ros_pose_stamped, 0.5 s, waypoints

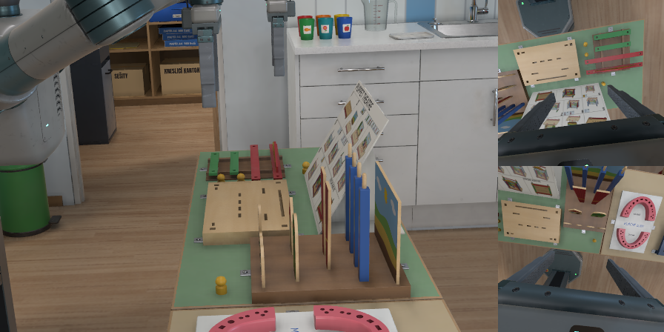R 486 -194 351, 0 0 -100, 0 -100 0, 128. L 629 285 305, 0 0 -100, 0 100 0, 128. Base. Camera 568 -1594 660, -1 95 -31, 100 0 -4
right_pose: {position: {x: 0.4856, y: -0.1941, z: 0.3505}, orientation: {x: 1.000, y: 0.000, z: -0.001, w: 0.001}}
right_gripper: {position: 0.1280}
left_pose: {position: {x: 0.6291, y: 0.2846, z: 0.3054}, orientation: {x: 0.000, y: -1.000, z: 0.001, w: 0.001}}
left_gripper: {position: 0.1280}
base: {forward: 0.0000, left: 0.0000, turn_left: 0.000}

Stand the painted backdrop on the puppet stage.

right_pose: {position: {x: 0.4850, y: -0.1942, z: 0.3509}, orientation: {x: 1.000, y: 0.000, z: -0.001, w: 0.001}}
left_pose: {position: {x: 0.6284, y: 0.2844, z: 0.3058}, orientation: {x: 0.000, y: -1.000, z: 0.000, w: 0.001}}
base: {forward: 0.0420, left: 0.0567, turn_left: 0.016}
